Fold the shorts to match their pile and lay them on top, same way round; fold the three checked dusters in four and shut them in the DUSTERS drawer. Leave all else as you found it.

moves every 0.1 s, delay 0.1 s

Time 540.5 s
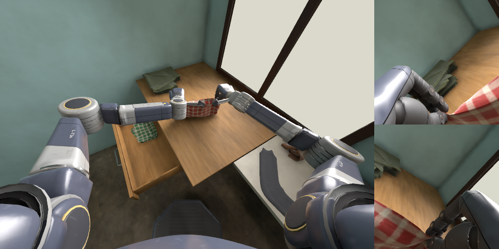C552 R546625389490588546482453586000t513537624i522549625m508550626r487547622l472549609e609593283 L493625381496588546509547412000t514462625i523451625m506453626r490457556l478458551e424576307 E500552

R501515483 L502515483
R501514483e502511487 L501514484
R502514484e502510487 L501515484
R502515484e501513486 L501515483
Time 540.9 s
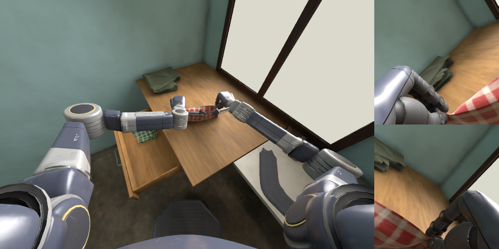C552 R547632382490588546482453586000t513537624i522549625m508550626r487547622l472549609e610600277 L494632374496588547509547412000t514462625i523451625m506453626r490457556l478458551e424581306 E500552

R501515483e500514485 L502514483
R502514482 L502514483
R502513482 L502514482e503506499
R502514482 L502513482
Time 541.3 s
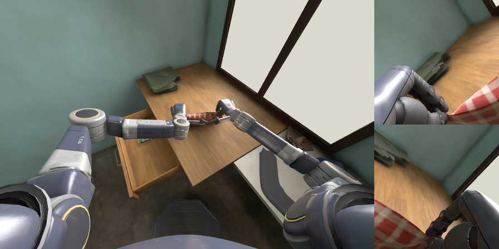C552 R548639375490588546482453586000t513537624i522549625m508550626r487547622l472549609e610606269 L495639367496588547509547412000t514462625i523451625m506453626r490457556l478458551e425585305 E500552

R502513482 L502513482
R502513482 L502513482
R502513482 L502513482
R502513482 L502513482
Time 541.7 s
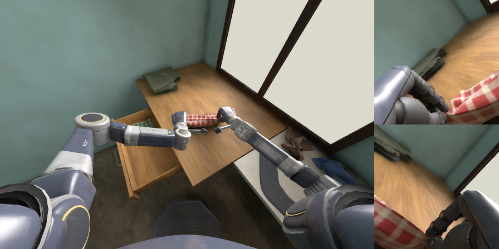C552 R549645367490588546483453586000t513537624i522549625m508550626r487547622l472549609e610612260 L496645359496588547509547412000t514462625i523451625m506453626r490457556l478458551e426589304 E500552

R501513482 L502513482e505508498
R502513482 L502513482e505507499
R502512482 L502512482
R502512481 L502512481
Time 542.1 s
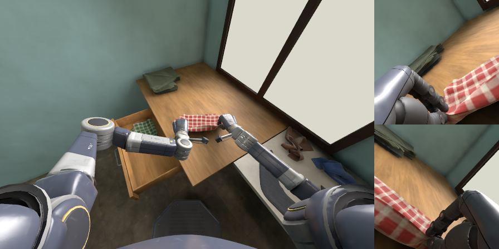C552 R551651359490588546483453586000t513537624i522549625m508550626r487547622l472549609e608617250 L497651351496588547509547412000t514462625i523451625m506453626r490457556l478458551e428593303 E500552

R502512481 L502512481
R502512481 L502512481
R502511482 L502511482
R501509485 L502509485e506506498
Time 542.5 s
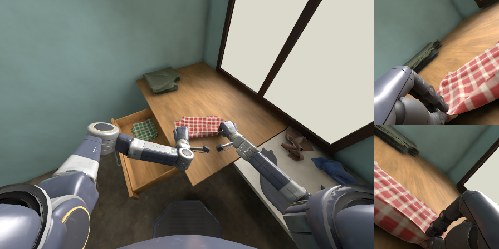C552 R552657351490588546483453586000t513537624i522549625m508550626r487547622l472549609e606620240 L499657343496588547509547412000t514462625i523451625m506453626r490457556l478458551e429599301 E500552

R500507489 L501507489e505503500
R500503494
hold
L499499499
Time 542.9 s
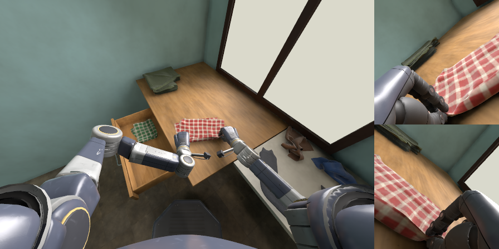C552 R552660347490588546482453586000t513537624i522549625m508550626r487547622l472549609e604621235 L499660339496588547509547412000t514462625i523451625m506453626r490457556l478458551e431601301 E500552

hold
Rt506536482r500501500l500501500 Lt506460479i495517491m498518488
Rt505525489i498490495m496495497r500507501l498506501 Lt504473487i498508496m499508493r500501502l501501501
Rt502501498i500512502m497510500r499521502l498517501 Lt501498497i501487502m500488499r500501504l501501503
Rt502483500i500525501m498523500r498529502l499524501 Lt500517500i502478501m500478501r500503507l501502507
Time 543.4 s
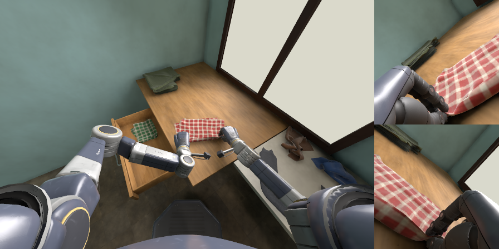C552 R552660347490588546482453586000t513537624i521549625m507551626r487548622l472550609e605621235 L499660339496588546509547412000t515462625i523451625m506452626r490457556l478458551e431601301 E500552

Rt502478501i500524500m499520500r500520499l501519500 Lt500523500i500477500m501475500r500502508
Ri500518498m499514499r501510498l501510499 Li499483499m500480500
Rt500491500i500507499m499507499r502503498l502507499 Lt500509500m500491499r500500502l500501502
Rt500498500i500502500 Lm500498500r500500501
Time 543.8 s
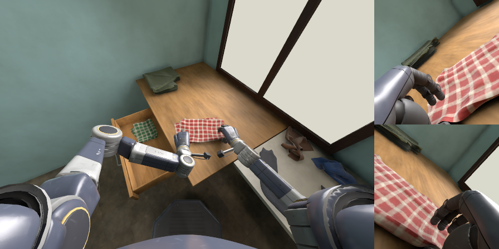C552 R552660347490588546482453586037t515520624i521573625m505572626r487574622l472573610e605621235 L499660339496588546509547412038t515480624i524428626m506427625r490460565l479460558e431601301 E500552

Rm500502500 Lr500500501
Ll500500501
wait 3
Rt500501500
hold
hold
Re506494506
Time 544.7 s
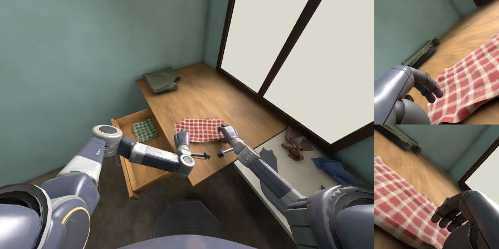C552 R552660347490588546482453586041t515519624i521575625m504575625r488576621l473578610e605621235 L499660339496588546509547412042t515482624i524425625m506425625r490460566l479461560e431600301 E500552

Re515486512
R500500499e519482517
Rt500499500e519480519
Rt500499500e518478521
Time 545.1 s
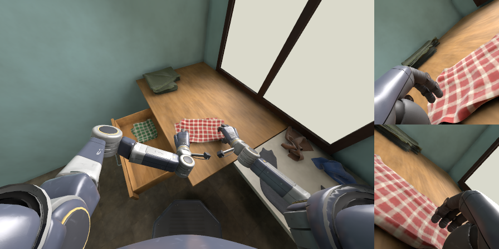C552 R552660347490588546482453586041t515519624i521575625m504575625r488576621l473578610e610616239 L499660339496588546509547412042t515482624i524425625m506425625r490460566l479461560e431601301 E500552

Re517477523
Re515475526
Re513473528
Re511471530
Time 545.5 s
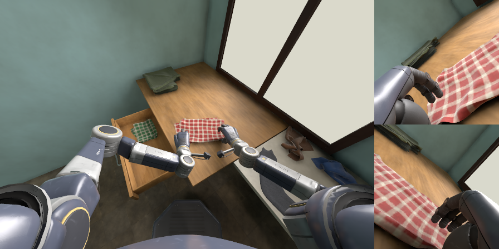C552 R552660347490588546482453586041t515519624i521575625m504575625r488576621l473578610e618605249 L499660339496588546509547412042t515482624i524425625m506425625r490460566l479461560e431601301 E500552

Re508469533
Re504468535
R500498498e502472528 L500499498
R500496495499500500500 L500497495
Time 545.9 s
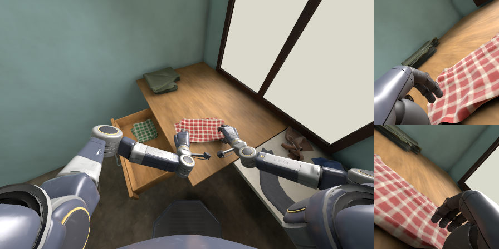C552 R552660347490588546482453586041t515519624i521575625m504575625r488576621l473578610e621592263 L499660339496588546509547412042t515482624i524425625m506425625r490460566l479461560e431601301 E500552

R500494491 L501494491499500500500
R501492487499500499500 L501492488
R502491486498500499500 L501491486498501500500
R502491487498500499500 L501490487498501500500
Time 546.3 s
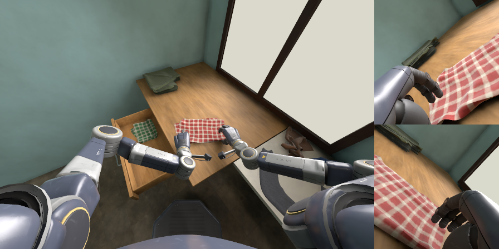C552 R553658343491589545482454587042t515519624i521575625m504575625r488576621l473578610e623586265 L500658335496589545509546412042t515482624i524425625m506425625r490460566l479461560e431601301 E500552

R502490490497497499500 L497489493497504500500
R504488496496492498500 L491488502496510501500
R505486500495489497500 L486487508495514502500e468468503
R505486500495489498500 L485487509495515502500e466464501
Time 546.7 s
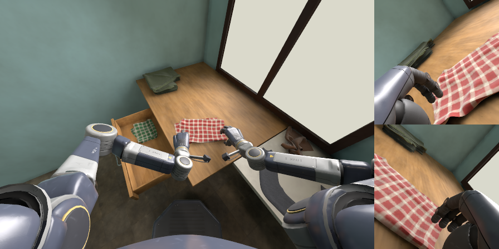C552 R554654339490591540476458588042t515518624i521575625m504575625r488576621l473578610e625578264 L499653333498591541501541409042t515482624i524425625m506425625r490460566l479461560e425597301 E500552

R506486500495489498500 L485487508494515501500e466463497
R507486500495488497500 L486486508494515501500e467461494
R506486500495488497500 L486486508495516501500e470460491
R506486501495489498500 L486486509495516502500
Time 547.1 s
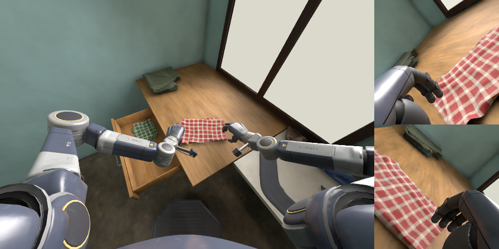C552 R557648339488594531459467585042t515518624i521575625m504575625r488576621l473578610e626562265 L493648336505594533479533408042t515482624i524425625m506425625r490460566l479461560e411580300 E500552

R505486500495489498500 L486486509495515502500
R506486500496488497500 L487486509494515501500
R506486500496488497500 L487487508494515501500
R506486501495489498500 L487487508495516501500e499452492
